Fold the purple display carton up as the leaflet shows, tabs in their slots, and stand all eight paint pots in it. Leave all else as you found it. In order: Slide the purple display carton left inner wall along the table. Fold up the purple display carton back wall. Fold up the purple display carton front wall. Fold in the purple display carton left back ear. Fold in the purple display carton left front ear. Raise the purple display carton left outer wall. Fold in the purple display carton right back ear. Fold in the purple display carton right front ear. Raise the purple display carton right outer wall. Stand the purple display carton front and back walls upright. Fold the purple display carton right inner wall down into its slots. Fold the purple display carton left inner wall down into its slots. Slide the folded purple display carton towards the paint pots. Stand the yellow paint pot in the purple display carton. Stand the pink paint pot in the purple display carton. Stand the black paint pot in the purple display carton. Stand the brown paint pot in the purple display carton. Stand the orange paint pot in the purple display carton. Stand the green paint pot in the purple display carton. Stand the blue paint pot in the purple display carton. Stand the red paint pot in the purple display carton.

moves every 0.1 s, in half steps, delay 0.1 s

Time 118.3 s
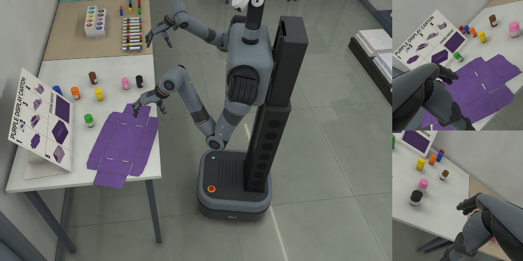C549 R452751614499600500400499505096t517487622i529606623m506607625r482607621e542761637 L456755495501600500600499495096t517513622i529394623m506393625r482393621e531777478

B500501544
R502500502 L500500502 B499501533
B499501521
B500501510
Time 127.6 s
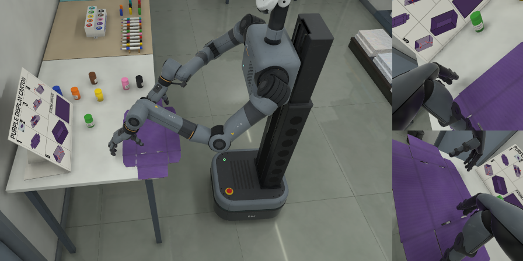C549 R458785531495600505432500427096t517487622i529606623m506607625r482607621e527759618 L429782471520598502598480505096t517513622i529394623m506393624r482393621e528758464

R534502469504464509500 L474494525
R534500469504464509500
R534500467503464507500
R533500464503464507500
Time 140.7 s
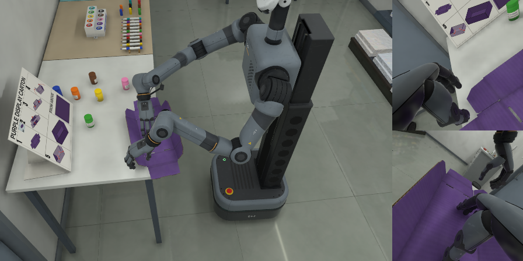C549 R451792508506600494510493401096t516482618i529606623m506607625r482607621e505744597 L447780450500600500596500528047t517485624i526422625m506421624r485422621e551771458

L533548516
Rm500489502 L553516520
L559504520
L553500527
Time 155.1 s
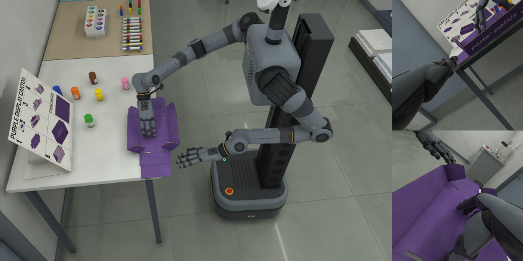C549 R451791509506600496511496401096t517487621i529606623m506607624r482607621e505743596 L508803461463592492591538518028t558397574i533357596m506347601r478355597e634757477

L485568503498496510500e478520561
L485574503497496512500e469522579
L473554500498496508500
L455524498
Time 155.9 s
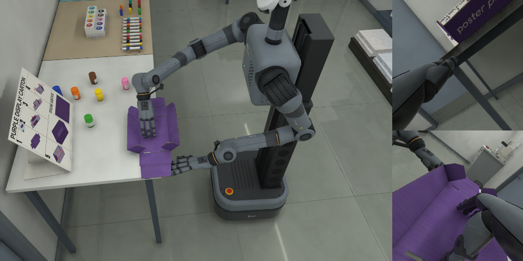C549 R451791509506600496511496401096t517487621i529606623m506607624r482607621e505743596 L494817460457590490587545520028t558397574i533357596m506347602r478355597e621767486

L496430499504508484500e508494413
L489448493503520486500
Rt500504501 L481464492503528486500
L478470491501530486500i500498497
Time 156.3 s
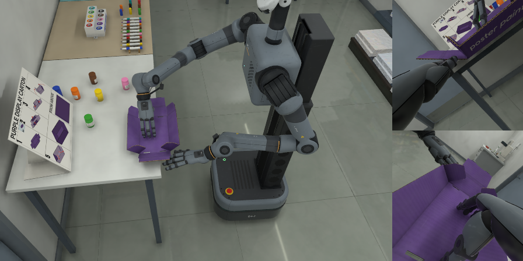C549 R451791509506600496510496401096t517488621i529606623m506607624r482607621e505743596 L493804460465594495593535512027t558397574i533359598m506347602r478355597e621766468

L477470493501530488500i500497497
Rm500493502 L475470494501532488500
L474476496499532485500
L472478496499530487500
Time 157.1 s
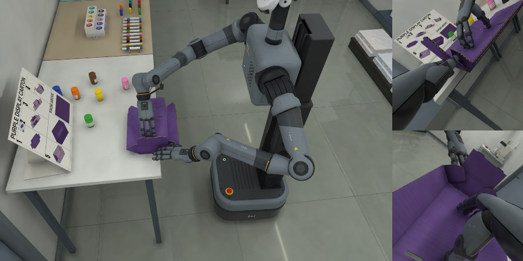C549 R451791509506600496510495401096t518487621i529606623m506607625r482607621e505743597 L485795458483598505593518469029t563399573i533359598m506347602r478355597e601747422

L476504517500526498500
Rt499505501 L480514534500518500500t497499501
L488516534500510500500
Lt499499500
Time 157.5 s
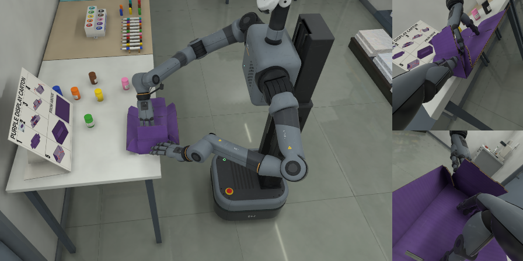C549 R451791509506600496510495401096t518487621i529606623m506607625r482607621e505743597 L481796462484598508587518453028t558397574i533358597m506347602r478355597e592740415

Rm500494501 L500506482500510498500t500500499i500498498
R503524505 L502500437498520498500e487416460
R511502507502498500500m500494501 L501498416498522498500t497499500e482404461
R519470506503500505500 L501500424498518498500t493497500
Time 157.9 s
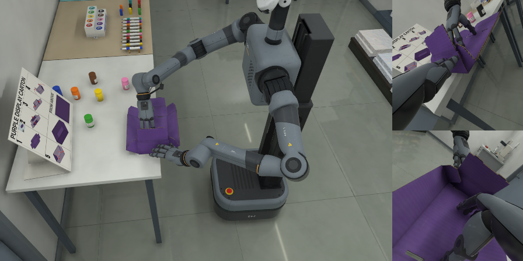C549 R451791509506600496510496401096t517489621i529606623m506607625r482607621e505743597 L481796454485598509582517445030t560398574i534355594m506347602r478355597e590733412

R521440505503504507500t500501500m500496501 L502500437498516498500t496498500i500501502
R519428506500506508500t500497500m500503499 L506500440498516498500t501500500
R510440510501514504500t500496500m500505499 L502486439498520498500t502501500i500502502
R496458516504522501500m500505499 L496470437497524495500
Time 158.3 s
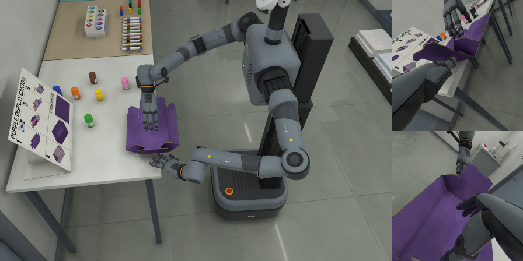C549 R455780511500600497506497400096t516490622i529606623m506603626r482607621e506742603 L482795440488599510575516435028t557396574i533356596m506347602r478355597e588723408

R490464518504526499500t500498500 L491458434495526495500t501500500
R490468518504528499500 L490456436497528495500
R493476515502520500500 L494468455498520498500
R499490506500508500500 L500488484498508498500t501501500
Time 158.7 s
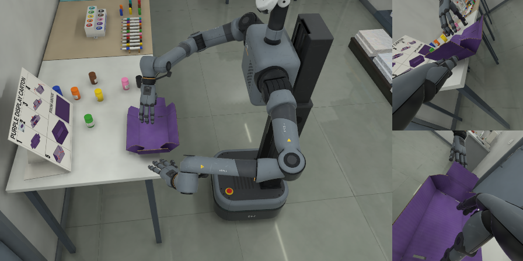C549 R453772514500600500487500401096t516487622i529606623m506607625r482607621e506740608 L480787426492599510561513422028t559397574i533358597m506347602r478355597e583724408

Lt499500500
L500500500
Lt498499500
Lt505503502i500502503m500501501
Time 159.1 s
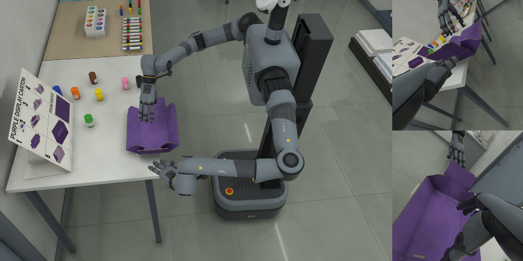C549 R453771515500600500485500401096t516487622i529606623m506607625r482607621e506740609 L481786425493599510560512421029t560398574i533358597m506347602r478355597e582724408

Lt520524515i499511512m500508508r500504504
Lt518553533i497524521m500521516r501513512
Lt492580545i496532523m500534519r502520516
Lt448590536i497524514m500534514r503528518
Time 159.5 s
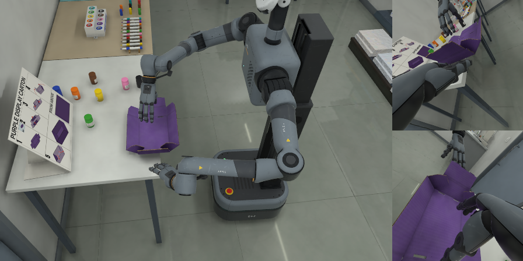C549 R453771514500600500485500401096t516487622i529606623m506607625r482607621e506740609 L481786425493599510560512421046t580430596i531373612m506361614r479364605e582724408

Lt444567518i498515507m500522507r502518510
Lm500513503r502517507
Lt485516497
Lt491507498
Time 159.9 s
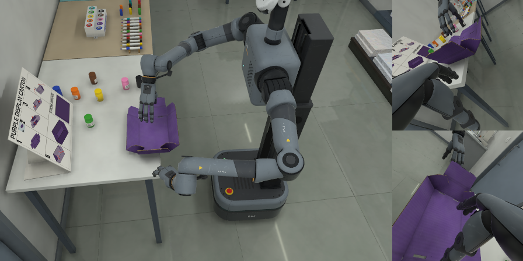C549 R453771514500600500485500401096t516487622i529606623m506607625r482607621e506740609 L481786425493599510560512421096t524508623i529394623m506391624r482389619e582724408

Lm500501500r500502501
hold
R497500503500506500500t500506502i500496502m500496500r500496500 L500484500t498494502i499509502m500504500r501506500
R493500513500520500500t500512502i499490502m500490500r501490500 L500440500500502500500t499489502i499510502m500510500r501511500e504464493
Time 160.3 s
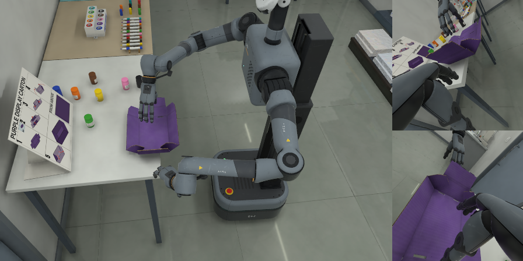C549 R453771515500600500485500401096t516487622i529606623m506607625r482607621e506740609 L481786425493599510560512421096t517513622i529394623m506393625r482393621e582724408

R489500522500530500500t500513502i499490501m500489500r501488500 L501404504500504500500t500489501m500512500r501512500
R488500524500534500500t500512500i499488500m500489500r501489500 L498392516498510500500t500494500i500505500m500511500r501505500
R488500524500536500500t500510500i499490500m500489500r501488500 L490408535498514500500t500497500i500504500m500505500r501506500
R486502524502536500500t500509500i499490500m500488500r501488500 L475442564498516498500t500496500i500503500m500503500
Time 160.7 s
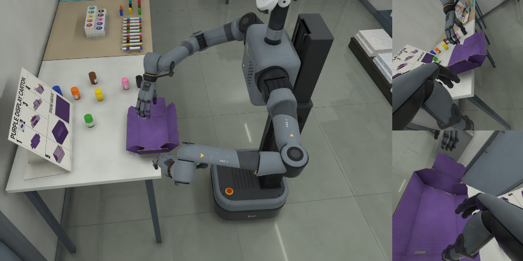C549 R451771519501600500463500407074t517502624i528592625m506594625r483593621e508742612 L480766427493599509556511418079t517501624i528405625m506406625r483405621e582716407

R485502521502534500500t500511500i499489500m500488500r501488500 L467474589497516497500i500499500m500501500
R485504521500534500500t500502500i500501500m500500499r500497500 L462490602496516499500t500487501i500505501m500503500
R486502524500534500500t501513499i500495500m500498500r500497500 L464498605498516500500t500499500i500502500m500501500
R488500524500536500500t500500499m500496500r500497500 L464500605500516500500t500492500i500505500m500503500
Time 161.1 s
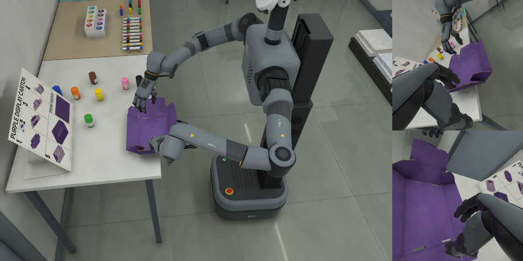C549 R448772523501600500440500420056t517511624i527584625m506584625r484582621e511744615 L473761446496600507546508411068t517494624i528408626m506409625r483409621e572716407

R489500522502536500500t500503499i500497499m500495500 L464500605498516500500t500505499i500499499m500499500
R489500522502534500500t500501500i500499500m500499500 L463500606498516500500m500499500
R487502522502534500500t501516498i499493499m500497499 L464500605498514500500
R487502522500536502500t500502500i500498500m500499500 L464502605498514500500
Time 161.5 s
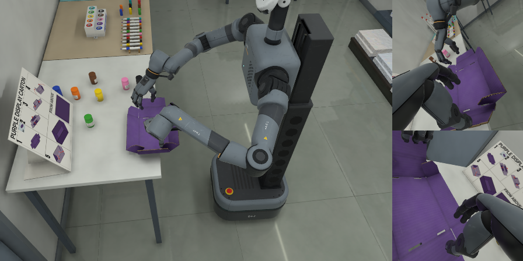C549 R445772528501600500421501438048t517516623i527580625m506580625r485579621e513746616 L465761469498600506535506406071t517496623i528409625m506409625r483409621e556723411

R489502522500534502500t500496500m500498500 L465512599498516502500
R488500524500534500500 L470538587498516502500e436526545
R487500522502534500500 L477568563498514500500e456528539
R487502522502536500500 L488592532498516500500
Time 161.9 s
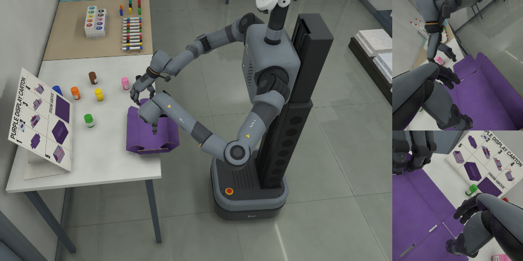C549 R442772534500600499408500461046t517516623i526578625m506578624r485579621e514748615 L457766489499600504524504403072t517497623i528409625m506408625r483409621e539729420

R485502519502534500500 L496604507500514500500
R479504520500530500500e494496490 L500604498500510502500
R463510518500524500500 L500590498500506502500
R433524515 L500568500
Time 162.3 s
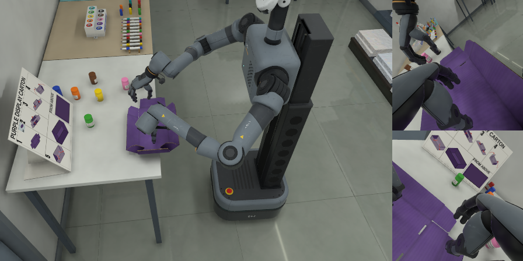C549 R436773538500600500401500486047t517515623i526578625m506578624r485579621e513748612 L456790491500600503514503401072t517497623i528409625m506408625r483409621e536738428

R428526510 L500546500
R454516504 L502530498
R484506498500500500500
L501528494t499498501
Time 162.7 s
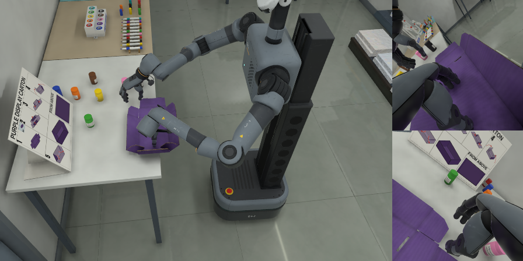C549 R427776540500600500401500487047t517515623i526578625m506578624r485579621e510747609 L456793492499600501514501401075t517500623i528409625m506409625r483409621e536739429

Lt499497501
R496504499
Lt499496501
R493506496
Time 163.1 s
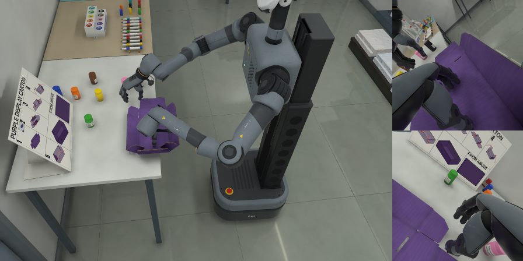C549 R427776540500600500401500488047t517515623i526578625m506578624r485579621e510747609 L456793492499600500514500401075t517500623i528409625m506409624r483409621e536739429

R491508496
Lt498495500
hold
hold
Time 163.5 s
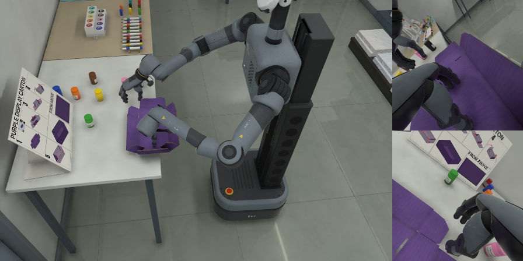C549 R426777540500600500401500488047t517515623i526578625m506578624r485579621e510747608 L456793492499600500514500401075t517500623i528409625m506409624r483409621e536739429

Lt498494501
R494508499
R488532499
R484556498 L501526494t498494501
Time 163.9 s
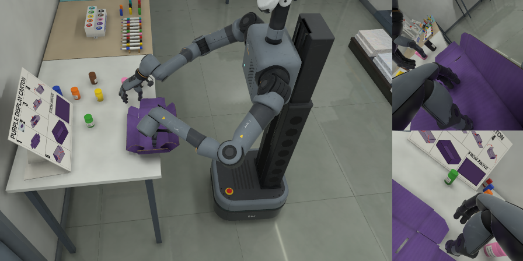C549 R426778539500600499401500487047t517515623i526578625m506578624r485579621e510747608 L456793491499600500514500401074t517499624i528409625m506408624r483409621e536739429

R482564500500502500500
R488558499 Lt498493500
R518532500 Lt499496500i500501500
R549508501e523516532 Lt500493500i500504500m500502500
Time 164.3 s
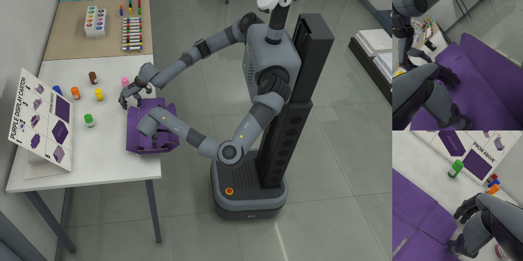C549 R424789540500600500401500488047t517515623i526578625m506578624r485579621e512750606 L456793491499600500514500401074t517499624i528409625m506408625r483409621e536739428

R564498507 L501526496t500487501i499507501m500504500
R563498504 Lt500489501i500505501
R556492490i500498500 Lt500491501i500501500m500503500
R545486475 Lt500493501i500499500m500499500
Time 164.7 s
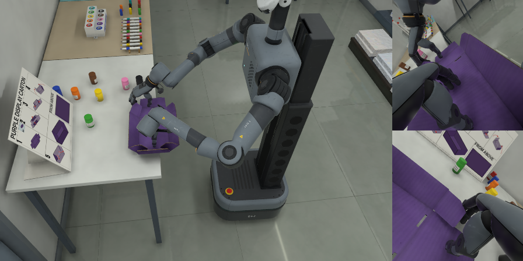C549 R438788541500600499401499489047t517515623i527580625m506578624r485579621e518754613 L456793491499600500514500401071t517499624i527412625m506411624r483409621e536740428

R535486457 Lt500495501
R524488442502500498500i500498500 Lt500496500
R511494433 L501526494i500498500
R499506432 Lt500497500
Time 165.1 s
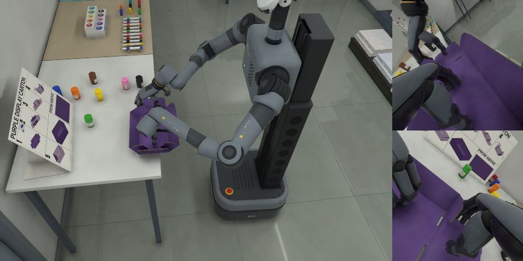C549 R446785531500600500401500489047t517515623i526578625m506578624r485579621e518755610 L456793491499600500514500401072t517499623i527412625m506410624r483409621e536740429

R487520440i500499500
R481530450 Li500498500
R486524470e490494479
R500504490i500501500
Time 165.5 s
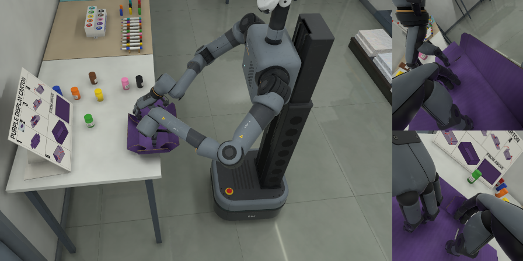C549 R444789520500600500401500489046t517515623i526576625m506578624r485579621e515755600 L456793491499600500514501401072t518499623i527412625m506410624r483409621e536740429

R528474502i500502500 Lm500499500
R552448506
R557434509
R553434518
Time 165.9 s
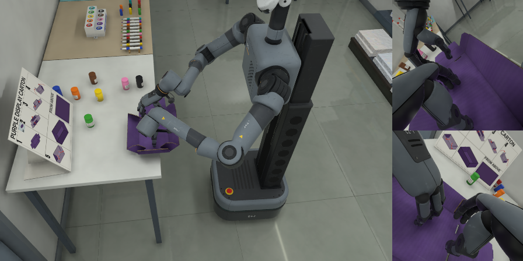C549 R452781520500600500401500489047t517515623i526578625m506578624r485579621e516755601 L456793491499600500514501401073t518499623i527411625m506409624r483409621e536740429

R542450538 Lt499498500
R536472559
R542498569
R550518569e551510571 Lt499498501
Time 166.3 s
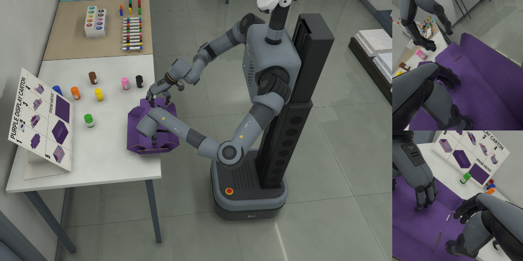C549 R462772530499600499401499489047t517515623i526578625m506578624r485579621e519757609 L456793491499600500514501401073t518499623i527411625m506409624r483409621e536740429

R549534563e556508568
R541546553 L501526496
R524570528 L501526494
R499580506 Lt499496500
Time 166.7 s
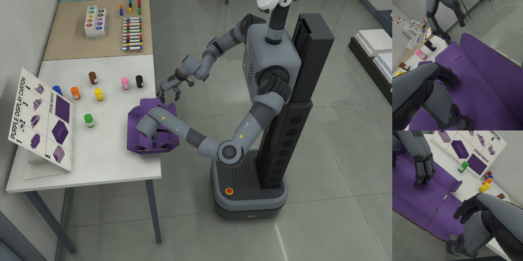C549 R472779543499600500401499489047t517515623i526578625m506578624r485579621e531759623 L456793492499600500514500401074t517500623i527411625m506409624r483409621e536740429

R466556494 Lt500494501i500501500m500501500
R441524489 Lt500492501
R431506488 Lt500493501
R431502488 Lt500495500
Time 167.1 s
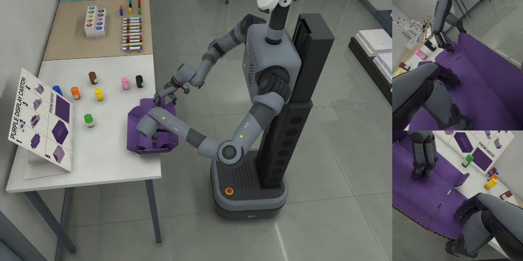C549 R465789542500600500401500489048t517514623i526578625m506578624r485579621e533760623 L456793491499600500514500401073t517499624i527411625m506409624r483409621e536739429

R437496477t500502501e459486472 Li500500499
R449490464 Lt500496500
R465488449
R479492438 Lt499497501
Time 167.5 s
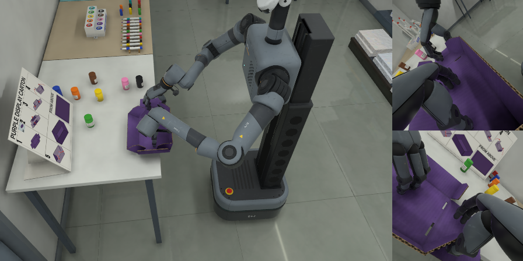C549 R453787536500600500401500489047t517515624i526578625m506578624r485579621e524758616 L456793491499600500514500401073t517499623i527411624m506409624r483409621e536739429

R494498435 Li500499501
R507504436
R521518443 Lm500499500
R527526455
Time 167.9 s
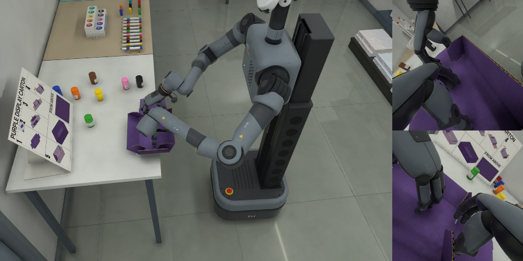C549 R454787523500600500401500489046t516516624i526578625m506578624r485579621e519758605 L456793492499600500514500401074t517500623i528410625m506410624r483409621e536739429

R516520475
R498502489t501500499 Lt500495501i500501500m500500501
R479460493t501499499e477482493 Lt500493501i500502500m500501501
R470424495e465470490 Lt500492500i500503500m500502500
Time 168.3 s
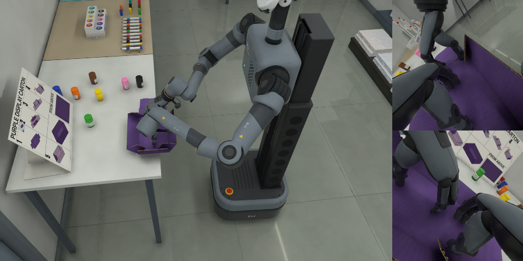C549 R457788518500600500401500489045t517517624i526578625m506578624r485579621e520760601 L456793492499600500514500401074t517500624i528410625m506409625r483409621e536739429

R479410510 Lt500490500i500503500
R497424530 Lt500490501i500503500
R517452559499500504500 Lt499492501i500501500
R533484581500500508500 L502526498t499495501i500499500
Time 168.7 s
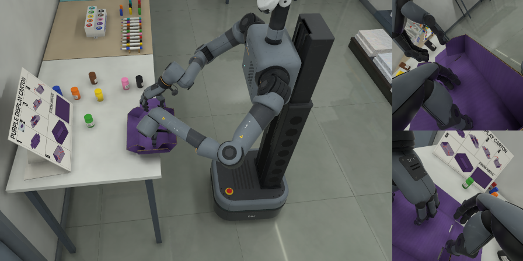C549 R455770522499600500401499489046t517515623i526578625m506578624r485579621e515755601 L456793491499600500514500401070t518498623i527412625m506411624r483409621e536739428

R541510589499500514500 Lt499497500m500499500
R545526588498500518500e579514602
R552540578499502520500 Lt500497500
R556548560500502518500 Lm500499500
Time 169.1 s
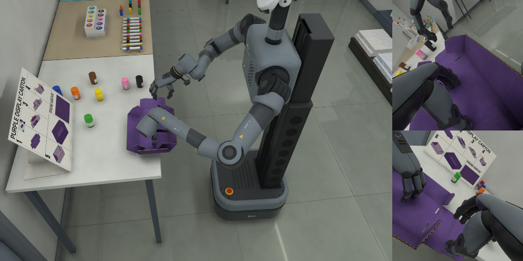C549 R464772541487599498402487489046t517515623i526578625m506578624r485579621e527758620 L456793491499600500514500401071t517499623i527413625m506410624r483409621e536740428

R564562533500504516500 Lt500497501i500497500
R573572513500506516500
R578578501498506516500 L501526494t499497501
R576576499499504514500e574508519
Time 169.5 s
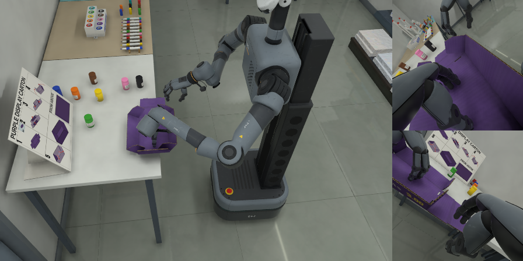C549 R479785548473596498404473492046t517515623i526578625m506578624r485579621e547760633 L456793492499600500514500401073t517500623i527411625m506409624r483409621e536740429

R578578501501504515500e566504515
R569568502501504515500e557504509
R541542499e534502504 Lt500495500
R511516496500500502500 Lt500494500i500501500
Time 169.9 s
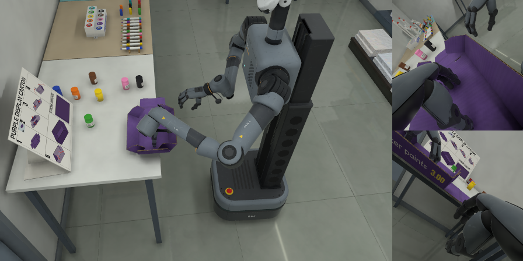C549 R495799549463593499407463495046t517515623i526578625m506578624r485579621e561762636 L456793491499600500514500401073t517500624i527410625m506409624r483409621e536740429

R497504497
Lt500495501i500501500
Rt500500501i500501500 Lt499496501
Rt518509501i501511500m500506501r500501500
Rt544531492i503531495m500526502r499513501
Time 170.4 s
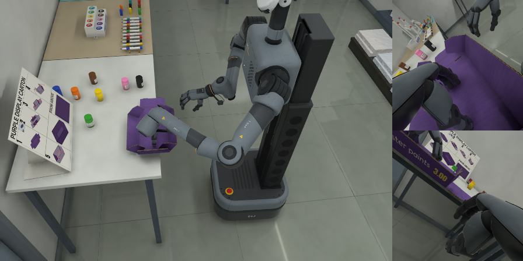C549 R495800549462593498407462495046t517515623i526578625m506578624r485579621e563762637 L456793491499600500514500401073t517499623i527410625m506409624r483409621e536740429

Rt552552476i505548484m500549495r496538496
R496502499t534566460i505546479m500561480r495555483
Rt498563457i503530481m500548476r495547478
Rt484541471i502514489r497525483
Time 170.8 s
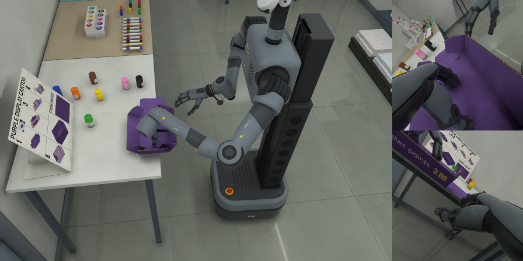C549 R495800549462593498407462495046t574562603i531625612m506626621r481615618e563762637 L456793491499600500514500401073t517499623i527410625m506409624r483409621e536740429

Rt484519488i501508492m500510491r499510491
Rt492505498i501506494r499506494
R495510497500502500500t499501499
R491534494499504504500t499501499 Lt500497500i500499500
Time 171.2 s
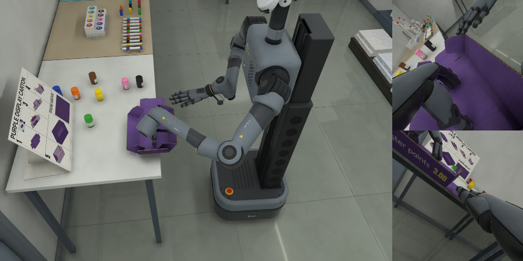C549 R495800549462593498407462495028t560602575i533641598m506653602r478642600e563762637 L456793491499600500514500401073t517499623i527410625m506409624r483409621e536740429

R488560491500504508500t500500499
R486572489500506510500
R482568490500506510500t499500500e494518474
R467542492e480512481
